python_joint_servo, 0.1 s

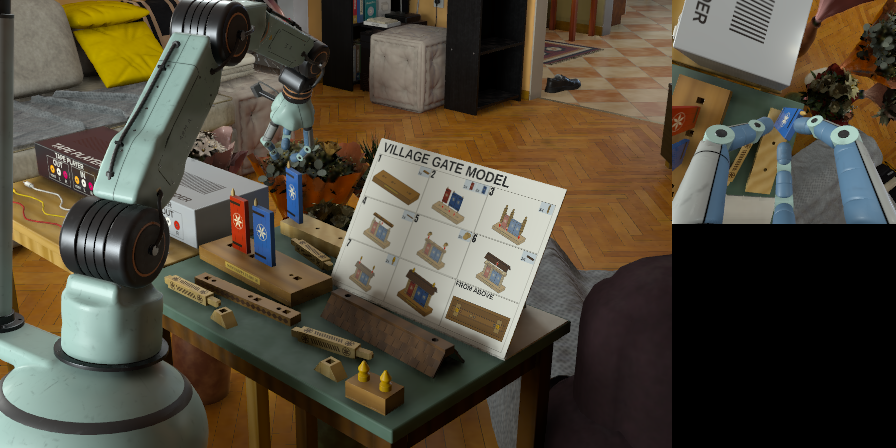R joints -10 32 72 23 53 21, 615 194 198, 20 37 -91, 92 -39 4, 28, tips 0 -23 147, 18 11 146, -19 11 146. Torso joints 210. Base. Camera -877 -978 812, 76 53 -38, 57 -82 -1
arm.servo_j([-0.176, 0.553, 1.250, 0.393, 0.924, 0.363])
arm.gripper.move(0.028)
arm.move_thumb(0.000, -0.023, 0.147)
arm.move_index(0.018, 0.011, 0.146)
arm.move_middle(-0.019, 0.011, 0.146)
torso.move(0.210)
base.move(0.000, 0.000, 0.000)

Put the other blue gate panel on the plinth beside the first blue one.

arm.servo_j([-0.156, 0.656, 1.088, 0.431, 0.985, 0.383])
arm.move_thumb(0.000, -0.023, 0.146)
